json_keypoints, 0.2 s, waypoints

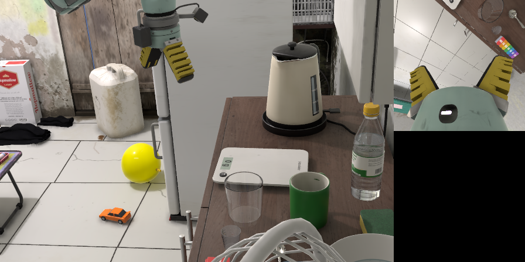R 232 -266 314, 0 -1 -100, 0 -100 1, 87. Camera -311 -1136 687, 51 74 -44, 80 -60 -7
{"arm": {"points": [231.9, -264.9, 434.4, 232.2, -212.5, 313.9, 232.0, -319.7, 315.0]}}

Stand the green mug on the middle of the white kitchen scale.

{"arm": {"points": [259.1, -290.3, 431.2, 258.5, -264.4, 309.3, 258.9, -331.3, 313.5]}}
